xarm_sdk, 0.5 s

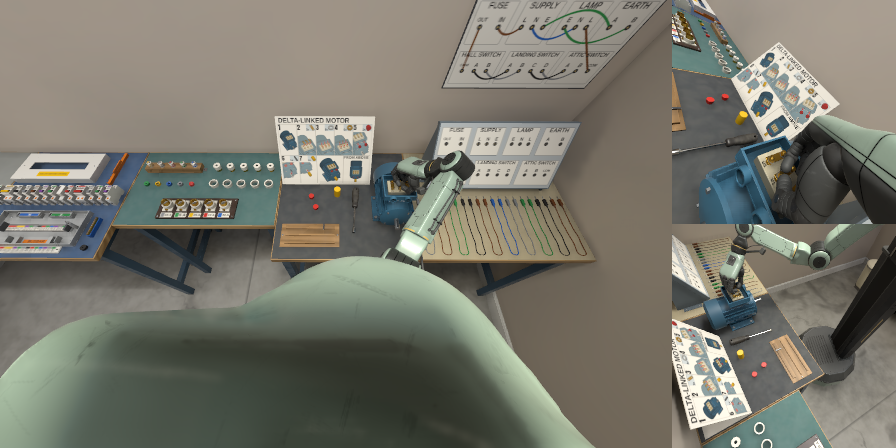R 702 -40 190, 4 4 -100, 63 77 5, 0, tips 21 43 129, 25 66 131, 8 53 86, -14 49 78. Base. Camera 92 20 914, 46 15 -88, 31 -95 0
arm.set_servo_cartesian([701.6, -40.3, 190.2, 176.8, 0.2, 140.8])
arm.set_gripper_position(0)
arm.move_thumb(21.4, 43.3, 129.1)
arm.move_index(25.2, 66.3, 131.1)
arm.move_middle(8.0, 53.1, 85.9)
arm.move_ring(-13.5, 49.2, 77.6)
base.move(0.0, 0.0, 0.0)

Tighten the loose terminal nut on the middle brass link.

arm.set_servo_cartesian([700.8, -39.9, 188.3, 176.9, 0.1, 140.8])
arm.set_gripper_position(19)
arm.move_thumb(14.7, 41.1, 128.5)
arm.move_index(31.5, 69.7, 130.4)
arm.move_middle(8.0, 53.1, 85.6)
arm.move_ring(-13.5, 49.2, 76.8)
base.move(-0.1, 0.0, 0.0)
